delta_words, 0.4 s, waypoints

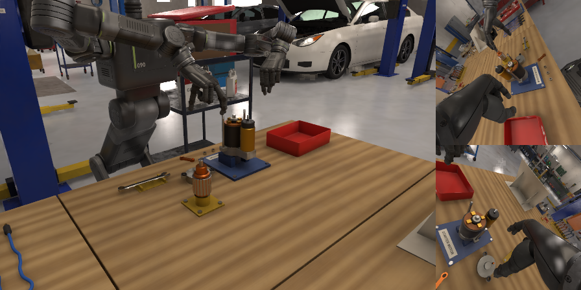R -39 281 963, 0 100 0, 93 0 -36, 92, tips 15 -6 125, 23 100 126, 6 100 126, -10 40 66, -21 39 59. L 178 280 1183, 0 100 0, 53 0 85, 10, tips 15 -29 125, 15 -65 125, 6 -43 74, -10 -40 66, -21 -39 59. Base. Camera 1312, -1 39 92, 100 2 0

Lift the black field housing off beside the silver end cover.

R right 83 down 9 away 75 ccw 14 close 2t500501501i500499500m500499500r500500501l499500499 L right 1 away 1 tipaway 0 open 1t500500500i500500500m500500500r500500500l500500499 B500500500
